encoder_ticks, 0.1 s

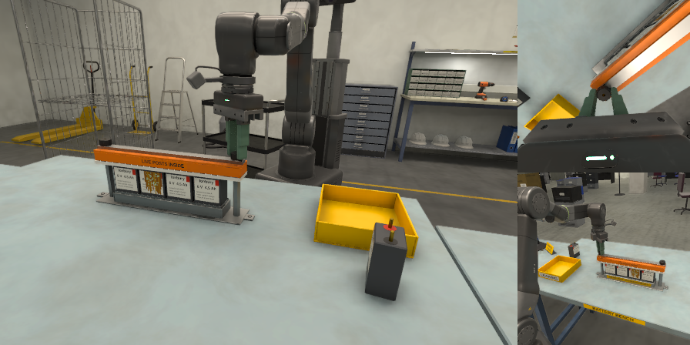R joints -24 35 64 0 81 -143, 594 163 154, 0 0 -100, -22 -98 0, 26. Torso joints 375. Base. Camera 1039 566 321, -75 -58 -33, -62 78 3
1778,2448,2777,2046,2969,415,26,375,0,0,2048

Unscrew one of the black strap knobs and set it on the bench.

1778,2446,2783,2047,2959,175,0,375,0,0,2048
